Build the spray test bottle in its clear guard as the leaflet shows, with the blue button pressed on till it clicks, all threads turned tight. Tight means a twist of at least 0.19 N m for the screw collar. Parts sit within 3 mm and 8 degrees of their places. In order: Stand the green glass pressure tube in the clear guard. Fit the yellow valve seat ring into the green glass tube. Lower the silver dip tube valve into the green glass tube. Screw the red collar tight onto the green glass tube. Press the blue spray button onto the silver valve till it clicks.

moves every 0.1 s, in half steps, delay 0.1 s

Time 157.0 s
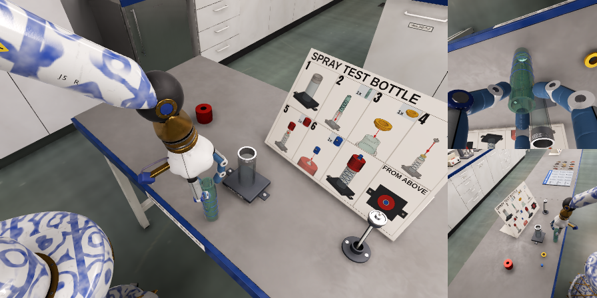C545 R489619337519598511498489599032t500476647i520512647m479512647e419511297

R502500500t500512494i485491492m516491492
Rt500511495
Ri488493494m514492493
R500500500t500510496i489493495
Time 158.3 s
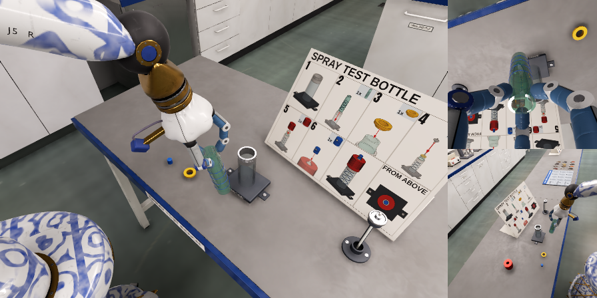C545 R493595341528594517495484599027t500478646i518509645m481511645e410509291

R553426558498494502500
R570458573487494521500
R573488580479494532500
R563508570479496532500
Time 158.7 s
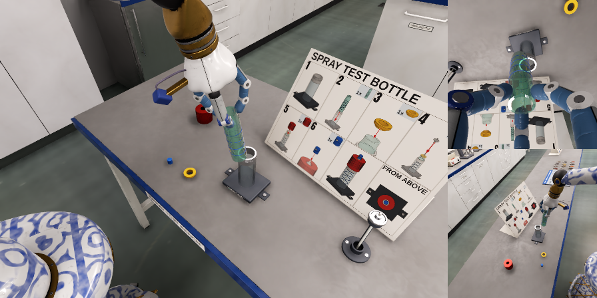C545 R503582353522597514493487599027t500478646i517510645m480510646e419511297

R546512551482496526500
R523508524490498514500i489493494
hold
hold
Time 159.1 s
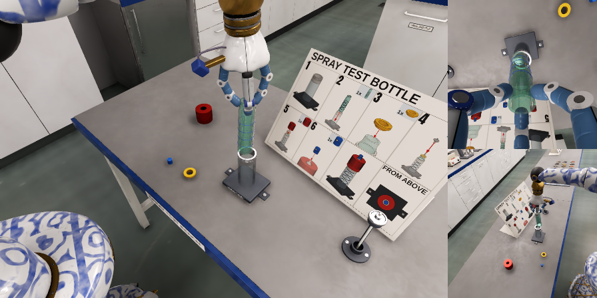C545 R511584362506600504492497600027t500478646i517510645m480510646e440523313

hold
R502508500506500497500
R502516498511500496500
R501514496513500496500
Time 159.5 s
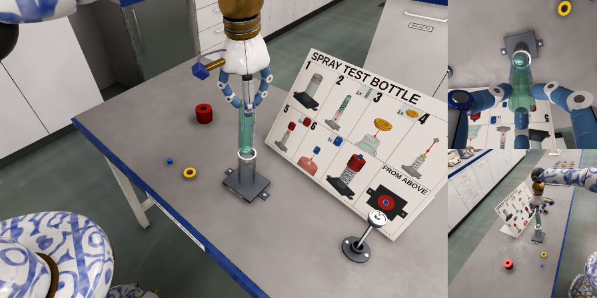C545 R511585362508600506492494599027t500478646i517510645m480510646e440523312

R499512496509500496500
R500514498
R500520500502500500500
R500530500m515494493
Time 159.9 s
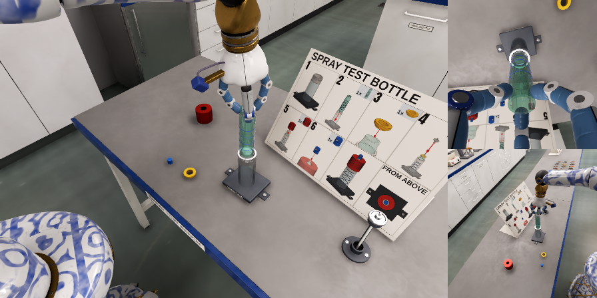C545 R511588362510599512491489599027t500478646i517510645m480510646e438521309

R500542500
R500558498
R500572498
R500578500
